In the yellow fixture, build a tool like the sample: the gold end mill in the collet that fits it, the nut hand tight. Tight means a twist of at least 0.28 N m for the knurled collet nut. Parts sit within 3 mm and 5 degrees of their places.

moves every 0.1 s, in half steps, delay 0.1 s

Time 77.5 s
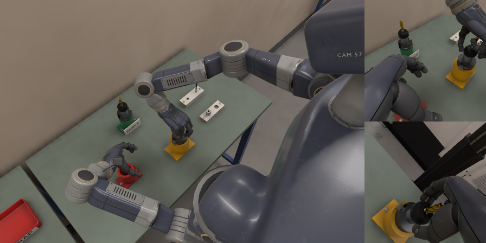C555 R498703387500600499592499462043t515517624i524576625m506576625r490540566l479539559e543634408 L460694350555582516528501404081t515501624i523405626m506406626r490459566l478461559e503684293

R506500503500492500500t500505499i500499499m500499499
Rt501515497i499494499m500495498r500500498l500500498
Rt502524494i499490498m500491497r500500497
Rl501500497
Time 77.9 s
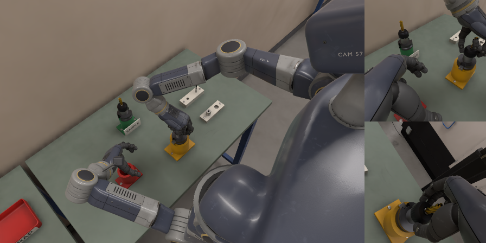C555 R497703388500600499596500472037t515520624i524572625m506572625r490540565l479539559e541633407 L460694350555582516528501404081t515501624i523405626m506406626r490459566l478461559e503684293

R504498498501514501500i499489497m500490497r500500497
R504500498501554501500t503520495i499490498m499491498r500500497l501501497
R506500500500592500500t503518496i499491498m499492498e543524536
R506500500499606501500t502517497i499493499m499494499r500500497l500500498
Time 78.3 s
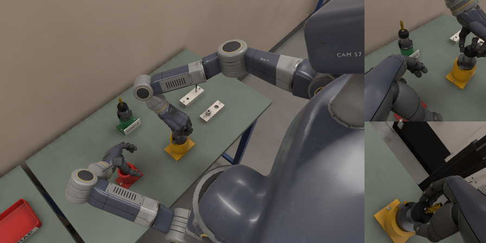C555 R497703388500600500589500455035t515521624i524571625m507571625r490540562l479539556e544634409 L460694350555582517528501404081t515501624i523405626m506406626r490459566l478461559e503684293

R506500500499606501500t502516497l500500498e579532550
R506500500500606500500t502515497i499494499m500495499r500501497l500500498
R504500498500608500500t503513498i499495499m500496499l500501498e599536539
R504500498499608501500t504511498
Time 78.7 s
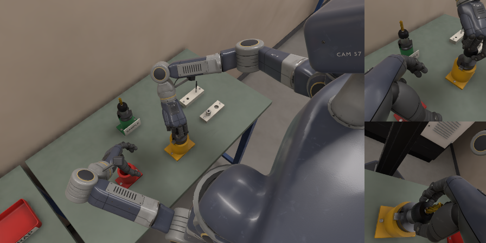C555 R497703388500600501529500404035t514521624i524571625m506571625r490540559l479540553e561641419 L460694350555582516528501404081t515501624i523405626m506406626r490459566l478461559e503684293

R504500498499608501500i499496499r500501499l500501499e607532521
R504500498500606500500t504510498m500497499l500501499
R504502498500602500500r499501499
R506502497500594500500t503511498i500494499m500495499r499501499e570534490
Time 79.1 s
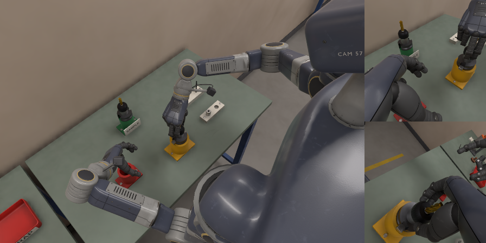C555 R497703388501600500450500414036t514521624i523572625m506572625r490541557l478541551e583648425 L460694350555582516528501404081t515501624i523405626m506406626r490459566l478461559e503684293

R506500497500588500500t503513498i500492499m500493499e555540480
R504500496501586501500t504515497i499491499m500492498r500501499
R504500496501584501500t504515497
R504500496500586500500t504514497
